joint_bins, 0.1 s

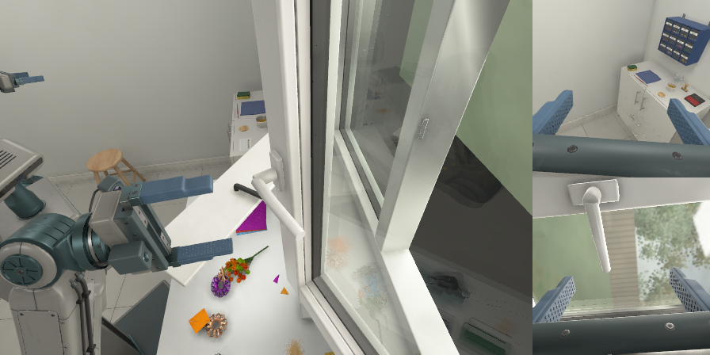R joints 65 112 94 -112 73 -69, 251 -747 1578, 76 -65 0, 0 -1 100, 110. L joints 68 107 119 -87 83 33, 322 523 1458, 94 20 -29, 20 -98 0, 110. Torso joints 671. Camera 148 -966 1849, 49 54 -68, 66 -74 -11

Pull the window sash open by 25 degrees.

done
